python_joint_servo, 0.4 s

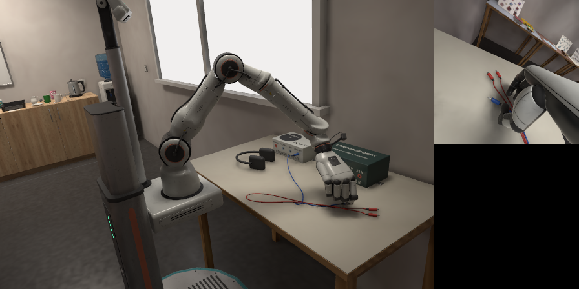R joints 27 33 102 -67 57 105, 538 -382 24, 5 -2 -100, -32 -95 0, 10, tips 24 44 155, 25 90 157, 9 62 105, -14 57 94, -30 55 85. Torso joints 487. Base. Camera -334 -1039 660, 46 82 -34, 85 -51 -10
arm.servo_j([0.464, 0.584, 1.786, -1.173, 0.988, 1.835])
arm.gripper.move(0.010)
arm.move_thumb(0.024, 0.044, 0.155)
arm.move_index(0.025, 0.090, 0.157)
arm.move_middle(0.009, 0.062, 0.105)
arm.move_ring(-0.014, 0.057, 0.094)
arm.move_little(-0.030, 0.055, 0.085)
torso.move(0.487)
base.move(0.000, 0.000, 0.000)

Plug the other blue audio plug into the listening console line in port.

arm.servo_j([0.459, 0.601, 1.763, -1.168, 1.003, 1.831])
arm.move_middle(0.009, 0.061, 0.105)
arm.move_little(-0.030, 0.055, 0.084)
